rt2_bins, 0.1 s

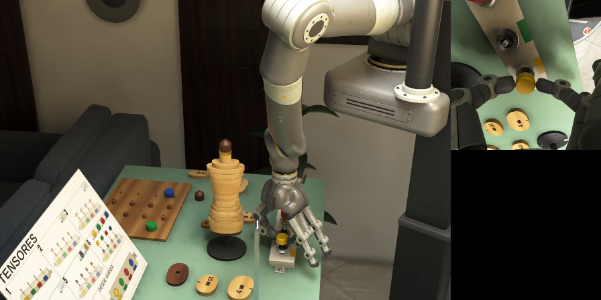R 205 229 57, 0 0 -100, -100 -3 0, 30, tips 0 -28 158, 30 107 170, 0 25 160, -30 106 171. Base. Camera -520 1336 981, 56 -69 -45, -78 -63 -1

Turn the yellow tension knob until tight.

0 128 128 129 127 127 124 212 128 131 128 128 143 118 128 125 128 128 143 117 128 128 128
